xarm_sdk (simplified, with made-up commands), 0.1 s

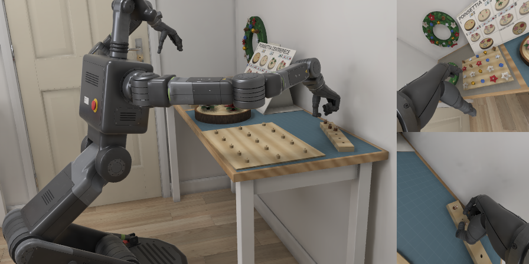R 683 -396 55, -1 0 -100, 100 0 -1, 11, tips 17 29 106, 18 65 108, 6 43 75, -10 40 66, -22 39 59. L 477 394 264, 0 0 -100, -100 0 0, 96, tips 15 12 123, 21 -106 124, 4 -106 125, -13 -107 122, -28 -104 102. Base. Camera -470 -1451 501, 48 82 -30, 85 -52 -5
right.set_servo_cartesian([682.9, -396.4, 55.2, -179.6, -0.1, 89.7])
right.set_gripper_position(93)
right.move_thumb(17.1, 28.7, 106.1)
right.move_index(17.7, 65.3, 108.2)
right.move_middle(6.3, 43.2, 74.6)
right.move_ring(-9.9, 40.2, 66.0)
right.move_little(-21.6, 39.0, 59.3)
left.set_servo_cartesian([477.5, 394.1, 264.4, 179.9, -0.1, -89.9])
left.set_gripper_position(850)
left.move_thumb(15.1, 12.0, 123.1)
left.move_index(21.1, -105.7, 124.2)
left.move_middle(4.0, -106.2, 125.3)
left.move_ring(-12.5, -106.9, 121.5)
left.move_little(-28.1, -104.4, 102.2)
base.move(0.0, 0.0, 0.0)

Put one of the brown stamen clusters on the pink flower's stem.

right.set_servo_cartesian([691.5, -423.7, 47.5, -180.0, -0.2, 88.2])
right.set_gripper_position(94)
right.move_thumb(17.0, 28.6, 106.2)
right.move_index(17.6, 65.4, 108.3)
right.move_middle(6.3, 43.7, 74.4)
right.move_ring(-10.0, 40.6, 66.4)
right.move_little(-21.2, 38.3, 59.5)
left.set_servo_cartesian([477.5, 394.0, 264.5, 180.0, -0.1, -89.9])
base.move(-0.1, 0.1, 0.0)
